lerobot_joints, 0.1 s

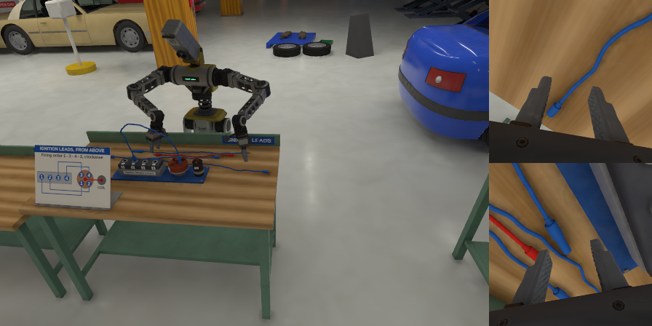R joints 88 11 -103 71 -100 86 -18, 524 -74 100, 11 -24 -96, 98 -15 15, 45. L joints 87 68 -101 82 -102 69 -44, 494 472 96, 17 16 -97, -87 -45 -23, 43. Torso joints 476. Base. Camera 1846 969 1013, -78 -29 -55, -31 95 -6
{"right_j1.pos": 88.1, "right_j2.pos": 10.7, "right_j3.pos": -102.6, "right_j4.pos": 71.2, "right_j5.pos": -99.8, "right_j6.pos": 86.4, "right_j7.pos": -18.3, "right_grip.pos": 41, "left_j1.pos": 86.8, "left_j2.pos": 67.5, "left_j3.pos": -101.1, "left_j4.pos": 82.1, "left_j5.pos": -101.6, "left_j6.pos": 68.9, "left_j7.pos": -44.0, "left_grip.pos": 39, "t1.pos": 475.5, "forward.pos": 0.0, "left.pos": 0.0, "turn_left.pos": 0.0}

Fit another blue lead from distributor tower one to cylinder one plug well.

{"right_j1.pos": 87.6, "right_j2.pos": 5.7, "right_j3.pos": -104.2, "right_j4.pos": 66.1, "right_j5.pos": -99.3, "right_j6.pos": 89.7, "right_j7.pos": -21.9, "right_grip.pos": 41, "left_j1.pos": 86.8, "left_j2.pos": 64.7, "left_j3.pos": -102.7, "left_j4.pos": 78.3, "left_j5.pos": -104.6, "left_j6.pos": 72.4, "left_j7.pos": -49.0, "left_grip.pos": 39, "t1.pos": 475.5, "forward.pos": 0.0, "left.pos": 0.0, "turn_left.pos": 0.0}
